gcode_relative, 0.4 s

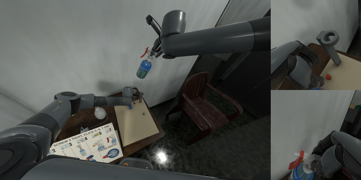R 639 -43 557, 26 43 -87, 84 -54 -1, 11, tips 14 34 123, 25 60 125, 6 64 125, -13 53 121. L 631 67 112, -5 -8 -100, -100 3 5, 32, tips 17 -22 123, 26 -71 124, 6 -71 124, -13 -40 66. Base. Head 6 49. Camera 129 8 804, 66 7 -75, 10 -100 0

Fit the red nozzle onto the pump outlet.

T1 G91 G1 X0.0 Y0.0 Z0.0 A0.0 B0.0 C0.0 S0.2
T2 G91 G1 X7.4 Y-1.0 Z-24.6 A3.7 B-2.2 C1.2 S32.3
